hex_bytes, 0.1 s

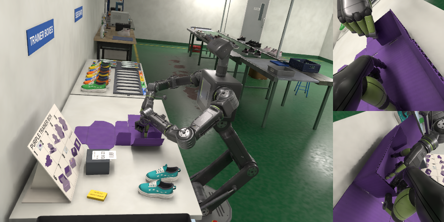R -57 780 1671, -32 95 -5, 14 -1 -99, 0, tips 18 40 106, 19 54 107, 6 45 62, -10 43 56, -22 42 51. L -49 826 1532, -1 100 1, 28 1 -96, 71, tips 15 13 123, 14 -104 124, 6 -43 74, -10 -41 66, -21 -39 60. Base. Camera 839, 5 39 92, 99 -12 0

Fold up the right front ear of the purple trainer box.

7FD801803800800800FF7800800800800800800800800800800800800800800800800800800800800800687800800800800800800800800800800800800800800800800800800
